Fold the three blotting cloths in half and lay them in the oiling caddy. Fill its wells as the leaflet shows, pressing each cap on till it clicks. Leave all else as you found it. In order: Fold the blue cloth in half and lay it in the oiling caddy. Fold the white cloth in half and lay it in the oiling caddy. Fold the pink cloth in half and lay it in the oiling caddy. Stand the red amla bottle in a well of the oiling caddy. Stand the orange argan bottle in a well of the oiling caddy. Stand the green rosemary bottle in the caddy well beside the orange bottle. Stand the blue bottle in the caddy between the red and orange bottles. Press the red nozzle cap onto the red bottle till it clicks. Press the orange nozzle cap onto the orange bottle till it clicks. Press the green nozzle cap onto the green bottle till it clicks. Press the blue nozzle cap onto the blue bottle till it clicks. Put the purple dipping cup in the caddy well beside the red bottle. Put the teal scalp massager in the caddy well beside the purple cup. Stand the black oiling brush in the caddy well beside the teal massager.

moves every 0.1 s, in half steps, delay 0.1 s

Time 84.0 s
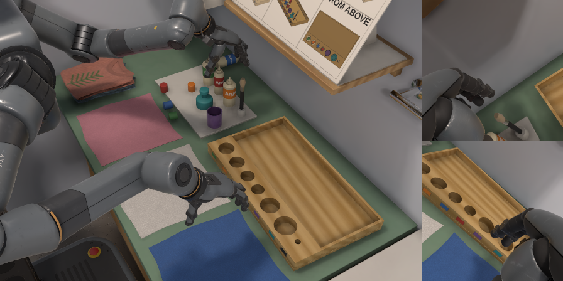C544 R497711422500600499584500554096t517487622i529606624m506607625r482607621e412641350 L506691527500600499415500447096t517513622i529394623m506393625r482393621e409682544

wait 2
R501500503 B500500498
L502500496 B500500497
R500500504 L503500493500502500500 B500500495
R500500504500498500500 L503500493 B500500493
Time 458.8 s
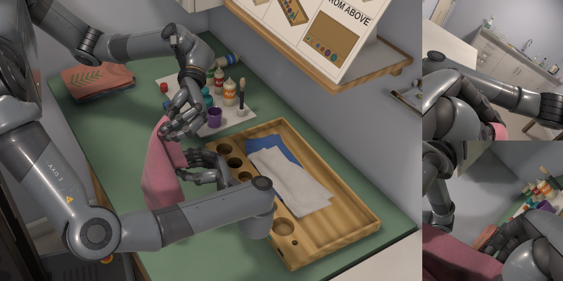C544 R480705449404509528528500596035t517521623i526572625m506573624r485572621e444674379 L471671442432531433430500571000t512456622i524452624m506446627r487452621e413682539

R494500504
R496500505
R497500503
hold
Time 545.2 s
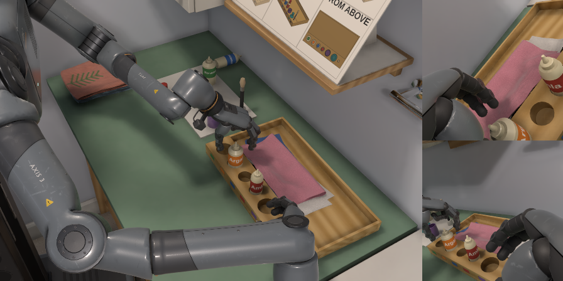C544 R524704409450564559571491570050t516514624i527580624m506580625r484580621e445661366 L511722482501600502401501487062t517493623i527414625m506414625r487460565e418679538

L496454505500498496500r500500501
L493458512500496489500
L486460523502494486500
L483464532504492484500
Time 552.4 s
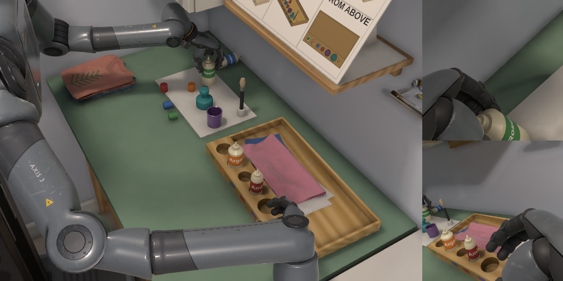C544 R524704409450564559571491570050t516514624i527580624m506580625r484580621e445661366 L493731583500600500408500462037t517480623i526427624m506427624r487460563e383685556

hold
hold
L500492500r500499497
L500482500
L500468500501500498500
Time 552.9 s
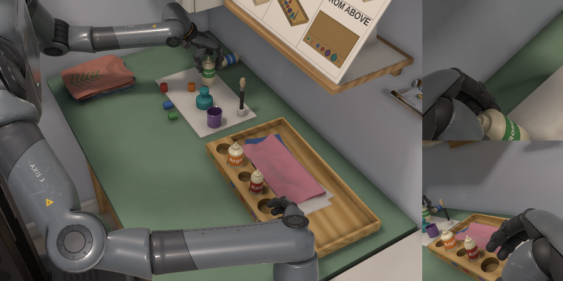C544 R524704409450564559571491570050t516514624i527580624m506580625r484580621e445661366 L493730583500600500408500462037t517480623i526427624m506427625r487459559e383685556

L497460497502500494500
L492454488505502487500r500499499
L488450478508502482500
L482454469508502480500
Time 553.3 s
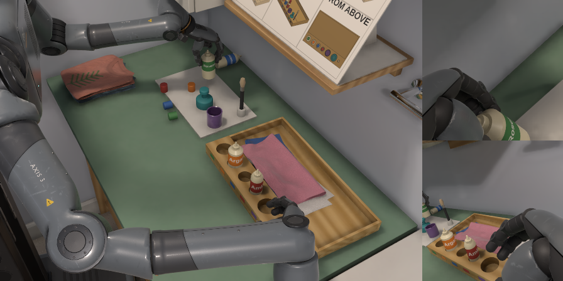C544 R524704409450564559571491570050t516514624i527580624m506580625r484580621e445661366 L493722582505600502407506463037t517480623i526427624m506427625r487458557e380685557

L482460460508504482500
L479466450507504483500
L478470443504504484500
L482476439503504486500
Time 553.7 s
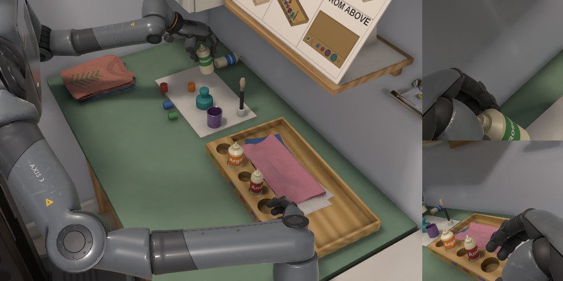C544 R523704409450564559571491570050t516514624i527580624m506580625r484580621e445661366 L489713574520598508409521465037t517480623i526427624m506427625r486458556e370688552

L486484440505504489500
L493494439502504494500
L501500440499504502500
L505502440498504506500
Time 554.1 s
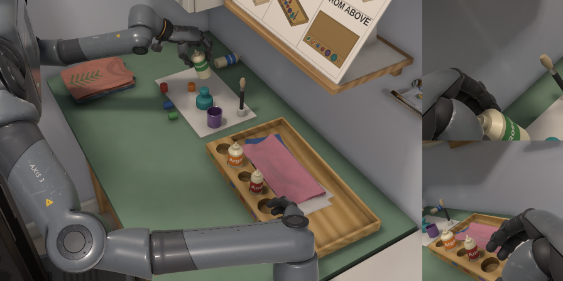C544 R523703409450564559571491570050t516514624i527580624m506580625r484580621e445661366 L486709560528595510410530468037t517480623i526427624m506427625r486458556e364690544

L508502438498504506500
L511504435498504506500
L514504434498502506500
L515502437500502506500e528506484
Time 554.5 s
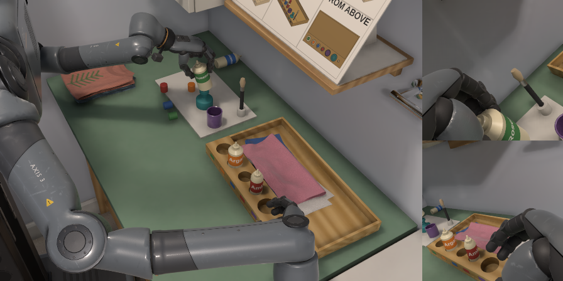C544 R524704409450564559571491570050t516514624i527580624m506580625r484580621e445661366 L488709546525597508408526471037t517480623i526427624m506427625r486458556e367692540

L515504437499504508500e529504486
L517504438497504507500e533506483
L518504440497504507500
L518504440496504509500e538502486
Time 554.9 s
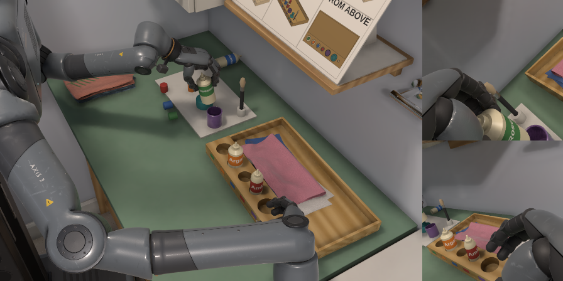C544 R524704409451564559571491570050t516514624i527580624m506580625r484580621e445661366 L491710534520598506406521472037t517480623i526427624m506427625r486458556e374694535

L518508440495504511500e543494505
L520510441497504512500e545494506
L522512442497502512500e549494503
L524512443495502511500e552490506
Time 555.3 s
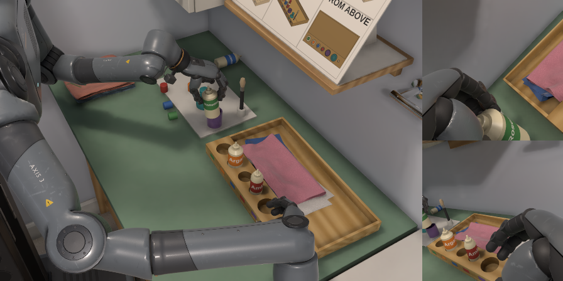C544 R523704409451564559571491570050t516514624i527580624m506580625r484580621e445661366 L495712519512599503404512475037t517480623i526427624m506427625r486458556e383693534

L523512445496504509500e552486511
L523514445497504507500e551486508
L522516446499502508500e550486505
L521516455498502506500e545484506
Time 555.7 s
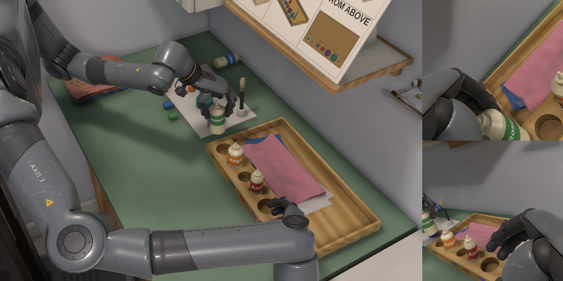C544 R524704409450564559571491570050t516514624i527580624m506580625r484580621e445661366 L500716506504600501403504477037t517480623i526427624m506427625r486458556e395691536

L518516462498502504500e532488500
L513512473499502502500e523492497
L510508480e517492501
L504504491e509494504
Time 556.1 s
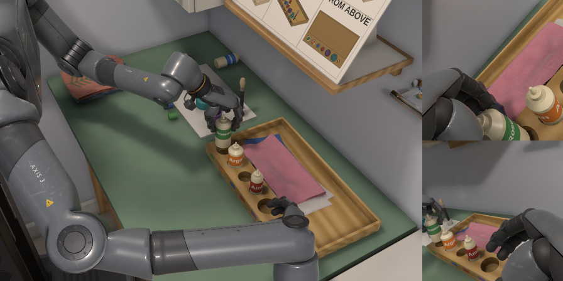C544 R524704409450564559571491570050t516514624i527580624m506580625r484580621e445661366 L504719497500600500402500478037t517480623i526427624m506427625r486458556e403688536

L501500498
hold
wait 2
L498500499
L498502499503500499500
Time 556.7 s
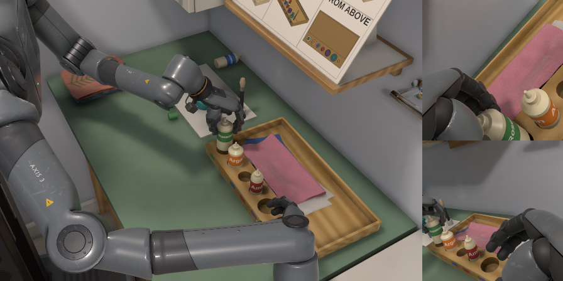C544 R524704409450564559571491570050t516514624i527580624m506580625r484580621e445661366 L505720495500600500402500478037t517480623i526427624m506427625r486458556e404687536

L499504497504500500500
L499506497504500500500
L500508500
L499510502
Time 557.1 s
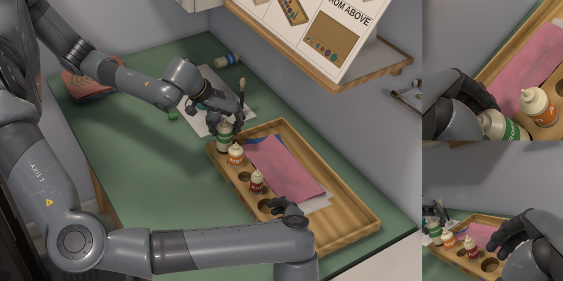C544 R524704409450564559571491570050t516514624i527580624m506580625r484580621e445661366 L504720495501600502402501478037t517480623i526427624m506427625r486458556e404687536

L499512502
L500514500
L498512499
L498512499501500498500
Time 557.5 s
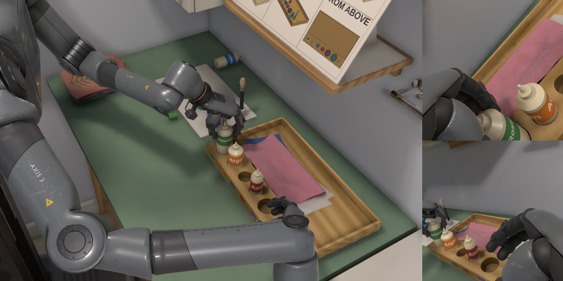C544 R524704409450564559571491570050t516514624i527580624m506580625r484580621e445661366 L505723495501600503402501478037t517480623i526427624m506427625r486458556e404687536

L499512502
L499512502
L500512500
L500512500
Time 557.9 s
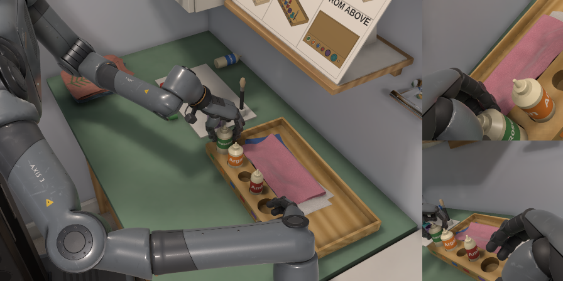C544 R524704409450564559571491570050t516514624i527580624m506580625r484580621e445661366 L504726495502600503402502478037t517480623i526427624m506427625r486458556e403688536

L500512500
L500510500
L498506499
L498506499
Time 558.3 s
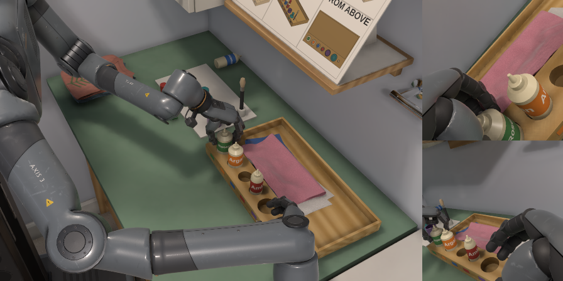C544 R524704409450564559571491570050t516514624i527580624m506580625r484580621e445661366 L505729495502600503402502478037t517480623i526427624m506427625r486458556e402688535

hold
L500506500t501486498m500510497
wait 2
Lt501489499i500505499m500507498
L499502502t500496500i500502500m500502500
Lt500501500i500499500m500499500
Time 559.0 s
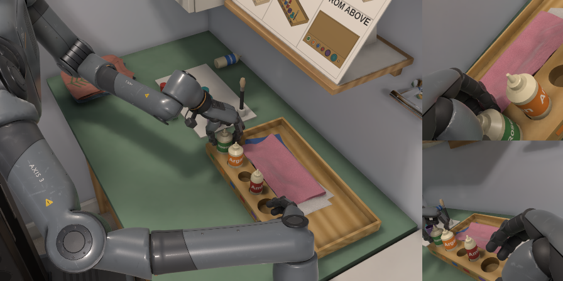C544 R523703409451564559571491570050t516514624i527580624m506580625r484580621e445661366 L505729495502600503402502478037t516481623i526427624m506427624r486458556e402688535

L499502502i500498500m500498500
Lt500502500i500498500m500498500
L500500500t500502500i500497500m500498500
L500496500t500506500i501495500m500494500r500501502
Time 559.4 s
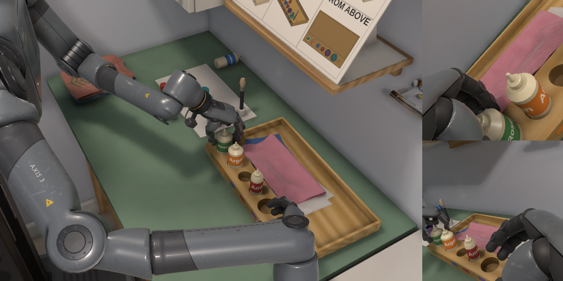C544 R524704409450564559571491570050t516514624i527580624m506580625r484580621e445661366 L504729495501600503402502478041t516483624i526425624m506425625r486458556e402688535

L500492500t500510500i501490500m500489500r500501505
L500488500i501491500r500501505
L500482500r500501506
L500466500r500501505
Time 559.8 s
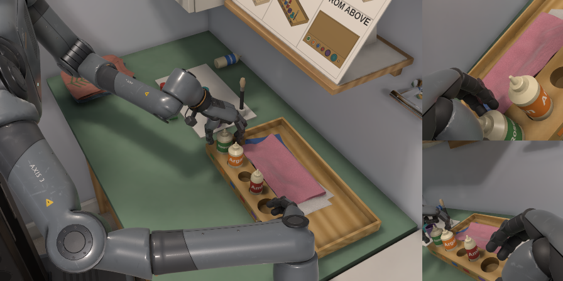C544 R524704409450564559571491570050t516514624i527580624m506580625r484580621e445661366 L504728495502600503402502478060t516492624i527415625m506415625r487459561e402688535

L500454500r500501505
L500450500
L500450500
L496454505500500496500e504496512
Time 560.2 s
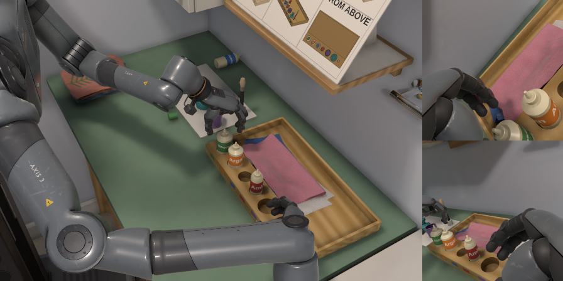C544 R523704409450564559571491570050t516514624i527580624m506580625r484580621e445661366 L504718495502600503402502478062t516493624i527414625m506414625r487460566e404687535

L493458512499500491500
L486460524499500487500
L483464532499500487500
L488480523501500492500
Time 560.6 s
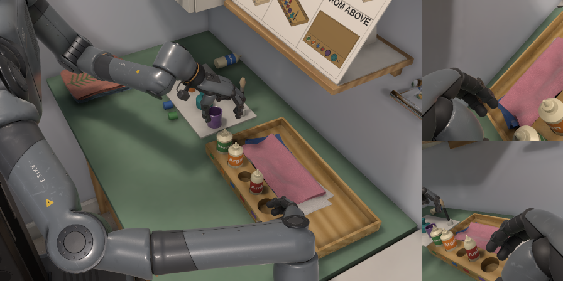C544 R524704409450564559571491570050t516514624i527580624m506580625r484580621e445661366 L503708499510599503403510478062t516493624i527414625m506414625r487460567e402687539

hold
hold
hold
hold
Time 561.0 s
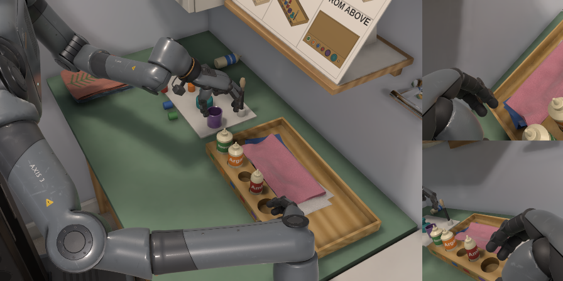C544 R524704409450564559571491570050t516514624i527580624m506580625r484580621e445661366 L502707501512599503403512478062t516493624i527414625m506414625r487460567e399688541

hold
L495498507498498499500t501498500i500501500m500501500
L493500512497492497500
L491502522498488495500
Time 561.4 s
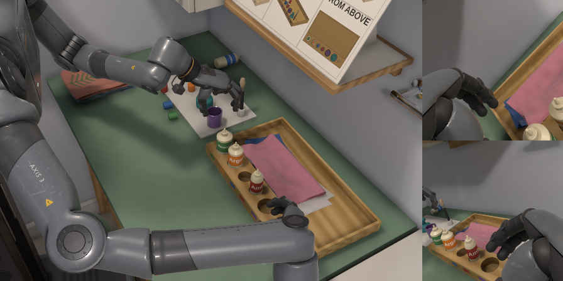C544 R523704409450564559571491570050t516514624i527580624m506580625r484580621e445661366 L501706502512599502404513477061t517492624i527415625m506414625r487460567e399688541

L486500529496484494500
L483498536494478493500
L481500542494476493500
L480502544495476491500
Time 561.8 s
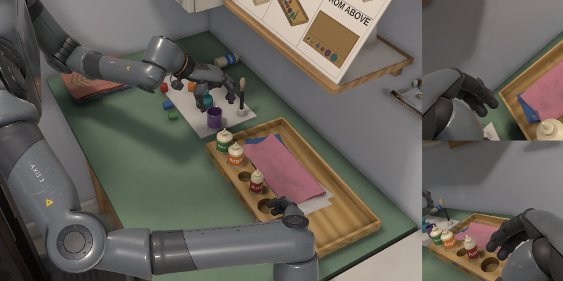C544 R523704409450564559571491570050t516514624i527580624m506580625r484580621e445661366 L498707509517599501409516463060t517491624i527415625m506415625r487460567e393689542

L482502544495474491500
L484502545495474491500e471504503
L484500545495474491500e472504504
L484500545495474491500e474504500
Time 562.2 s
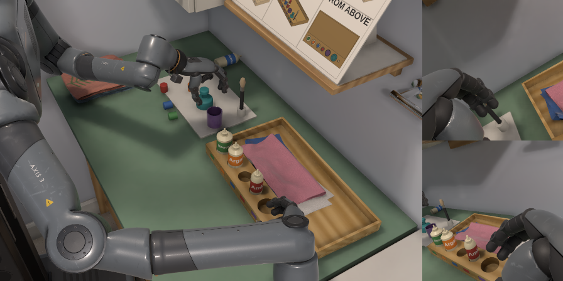C544 R523704409450564559571491570050t516514624i527580624m506580625r484580621e445661366 L495707518523597500417519447060t517491624i527415625m506415625r487460567e386691542

L484500545495474491500
L485500548495474491500
L485502546495474491500
L487502547495474491500
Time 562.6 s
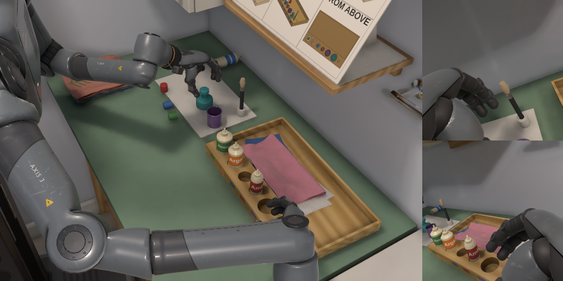C544 R523704409450564559571491570050t516514624i527580624m506580625r484580621e445661366 L491707529530595501433522429060t517491624i527415625m506415625r487460567e380692542

L487502547495474491500
L487502547495474491500
L487502547495474491500
L489504547495474491500e490500498
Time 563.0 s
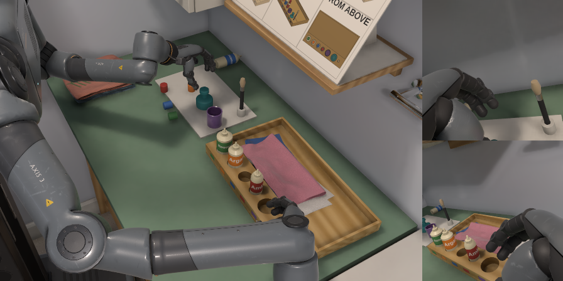C544 R524704409450564559571491570050t516514624i527580624m506580625r484580621e445661366 L489707539535594503448522417060t517491624i527415625m506415625r487460567e376693540

L489506547495474491500
L490506550495474491500
L492508551495474491500
L493510549495474491500
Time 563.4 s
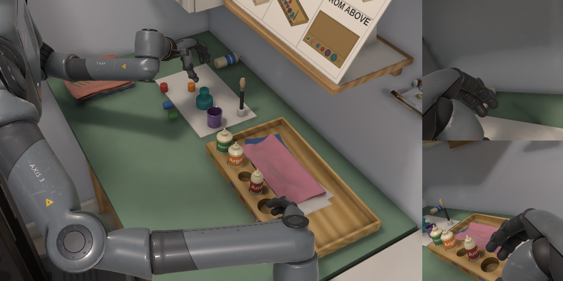C544 R523704409450564559571491570050t516514624i527580624m506580625r484580621e445661366 L487708551541591507470521407060t517491624i527415625m506415625r487460567e374693538

L493512549495474491500
L494512552495474491500
L498514553495474491500e508500501
L500514552493474491500
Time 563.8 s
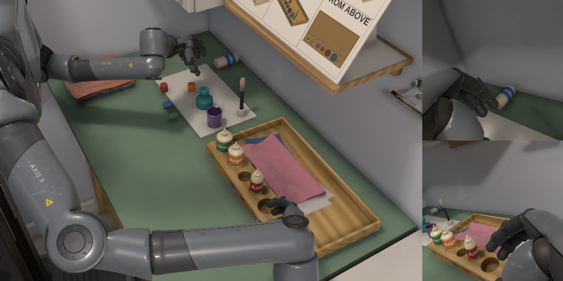C544 R523704409451564559571491570050t516514624i527580624m506580625r484580621e445661366 L486711563545589511490518402060t517491624i527415625m506415625r487460567e374693536

L500514552493474491500
L500514552495474491500
L502516553495474491500
L504518554495476491500
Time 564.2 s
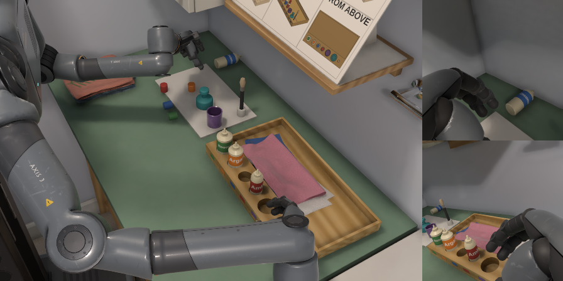C544 R524704409451564559571491570050t516514624i527580624m506580625r484580621e445661366 L486714573548587516509513401060t517491624i527415625m506415625r487460567e377693536

L507518552495476491500
L510520554494476493500
L513524557494476493500e538492513
L517532559497476492500
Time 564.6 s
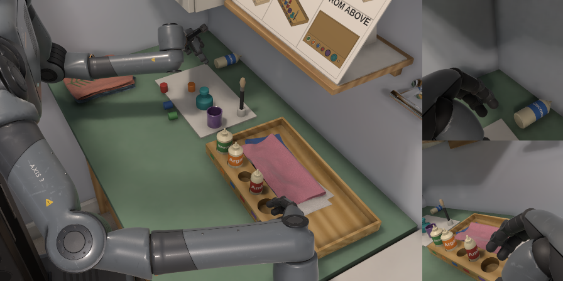C544 R523704409451564559571491570050t516514624i527580624m506580625r484580621e445661366 L488718585549584521528507404060t517491624i527415625m506415625r487460567e384693536

L521534559497478492500
L522532550496482494500
L519528543496484494500
L514520534498488495500
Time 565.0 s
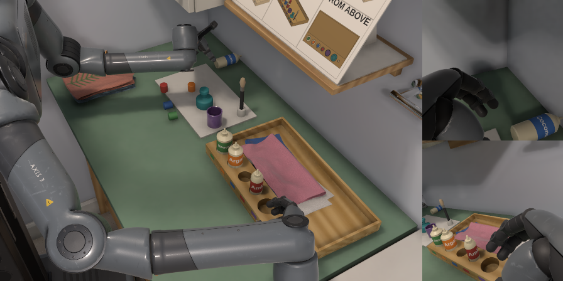C544 R524704409451564559571491570050t516514624i527580624m506580625r484580621e445661366 L493727599550583526545502411060t517491624i527415625m506415625r487460567e393690539

L508514523499492497500
L504506512
hold
hold
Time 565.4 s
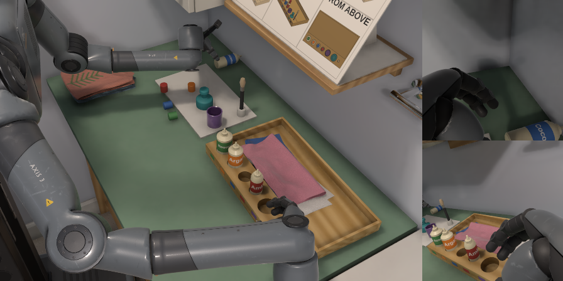C544 R524704409450564559571491570050t516514624i527580624m506580625r484580621e445661366 L495729603550582528549500413060t517491624i527415625m506415625r487460567e399688540

hold
L502504501
L505508504
L508512508
L511514509
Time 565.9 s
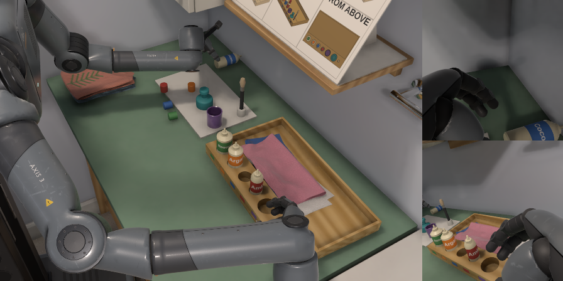C544 R523704409450564559571491570050t516514624i527580624m506580625r484580621e445661366 L495730603550582528549500413060t517491624i527415625m506415625r487460567e399688540

L513518510
L515522511
L517522511
L514524512
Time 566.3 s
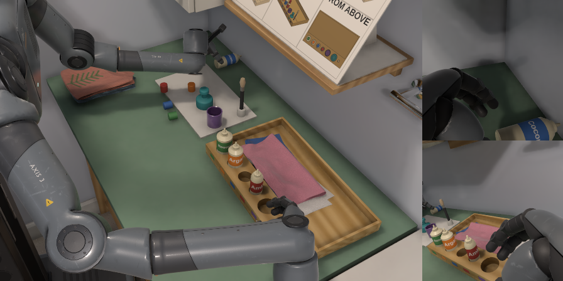C544 R524704409451564559571491570050t516514624i527580624m506580625r484580621e445661366 L499735606550582528549500413060t517491624i527415625m506415625r487460567e403686542

L515524511
L513524510
L512520507
L510516506
